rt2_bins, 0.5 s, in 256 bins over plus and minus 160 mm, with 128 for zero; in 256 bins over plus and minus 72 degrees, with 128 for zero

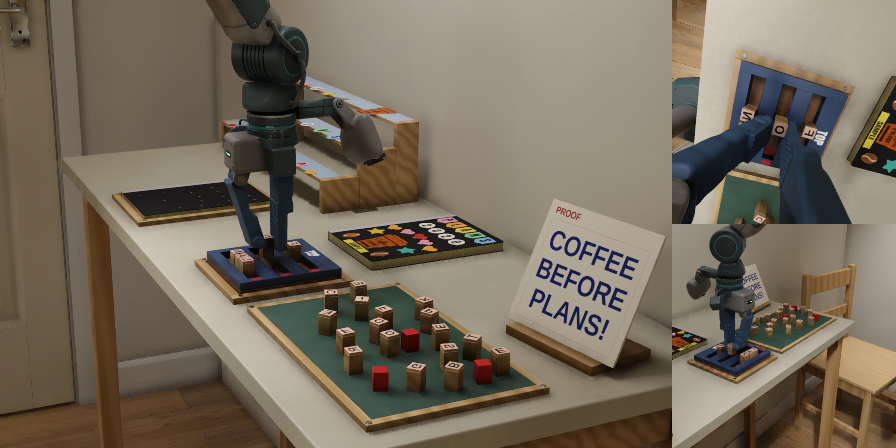R 673 154 40, 0 0 -100, 94 -33 0, 15. Camera -233 -922 502, 66 69 -30, 73 -69 0

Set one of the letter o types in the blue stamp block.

0 128 128 119 128 128 128 224
